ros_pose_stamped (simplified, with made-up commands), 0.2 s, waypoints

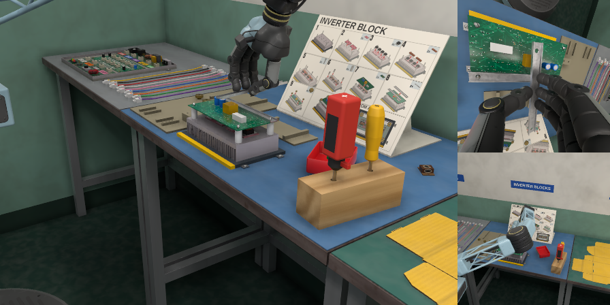R 686 -273 137, -2 41 -91, -3 91 41, 4, tips 0 -14 175, 30 14 178, 0 13 179, -30 13 179. Base. Camera -87 -1140 457, 58 71 -40, 78 -63 0
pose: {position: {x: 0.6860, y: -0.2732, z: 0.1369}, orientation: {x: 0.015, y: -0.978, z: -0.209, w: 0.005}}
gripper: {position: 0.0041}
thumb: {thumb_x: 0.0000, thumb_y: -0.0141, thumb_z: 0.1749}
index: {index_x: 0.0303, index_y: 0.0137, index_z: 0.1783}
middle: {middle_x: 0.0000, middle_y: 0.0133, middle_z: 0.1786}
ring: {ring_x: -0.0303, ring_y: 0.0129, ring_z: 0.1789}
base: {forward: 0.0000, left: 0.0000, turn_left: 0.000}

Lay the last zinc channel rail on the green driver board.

pose: {position: {x: 0.6629, y: -0.2670, z: 0.1378}, orientation: {x: -0.154, y: -0.965, z: -0.210, w: -0.034}}
gripper: {position: 0.0000}
thumb: {thumb_x: 0.0000, thumb_y: -0.0047, thumb_z: 0.1716}
index: {index_x: 0.0303, index_y: 0.0048, index_z: 0.1744}
middle: {middle_x: 0.0000, middle_y: 0.0035, middle_z: 0.1746}
ring: {ring_x: -0.0303, ring_y: 0.0021, ring_z: 0.1740}
base: {forward: -0.0001, left: 0.0000, turn_left: 0.000}
